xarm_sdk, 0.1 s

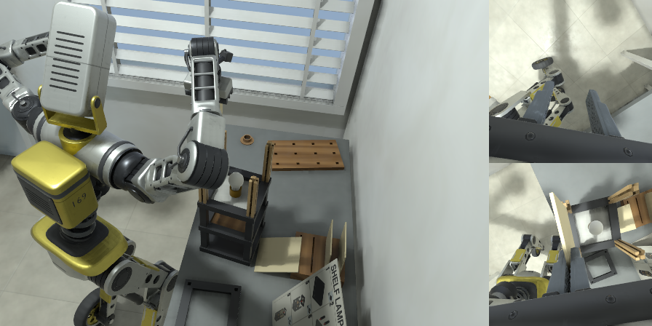R 273 -256 538, 19 4 -98, 25 -97 1, 3. L 299 300 355, -1 0 -100, 86 -50 -1, 46. Base. Camera -444 -797 1245, 61 36 -70, 55 -83 5
right.set_servo_cartesian([272.7, -256.2, 537.9, 179.6, -11.2, 14.5])
right.set_gripper_position(27)
left.set_servo_cartesian([299.2, 300.3, 355.1, -179.6, 0.2, 59.8])
left.set_gripper_position(352)
base.move(0.0, 0.0, 0.0)

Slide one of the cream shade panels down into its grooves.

right.set_servo_cartesian([272.7, -256.2, 531.9, 179.7, -11.3, 14.6])
right.set_gripper_position(2)
left.set_servo_cartesian([299.2, 300.2, 355.2, -179.6, 0.2, 59.8])
